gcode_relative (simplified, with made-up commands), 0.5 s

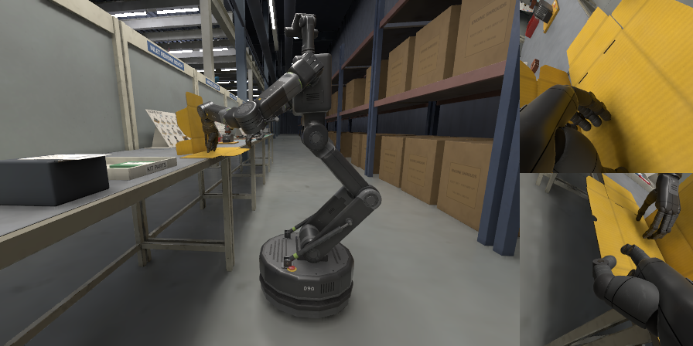R 295 -197 838, 6 10 -99, 51 85 12, 15, tips 50 86 79, 27 143 97, 4 89 131, -16 83 125, -40 74 110. L 503 55 838, 22 -2 -98, 2 100 -2, 60, tips 15 -9 124, 21 -84 125, 4 -85 125, -13 -85 121, -28 -87 109. Base. Camera 102 1261 938, 12 -98 -18, -99 -11 -2

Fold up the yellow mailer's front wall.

T1 G91 G1 X1.1 Y-0.5 Z-0.3 A0.0 B0.0 C0.0 S1.6
T1 M100 (thumb) -2.1 -1.2 2.1
T1 M100 (middle) -0.2 -25.7 -6.2
T1 M100 (ring) 2.8 -24.2 -6.6
T1 M100 (little) 5.9 -18.8 -5.1
T2 G91 G1 X0.0 Y0.0 Z0.0 A0.0 B0.0 C0.0 S66.1
T2 M100 (index) 0.6 0.0 -0.6
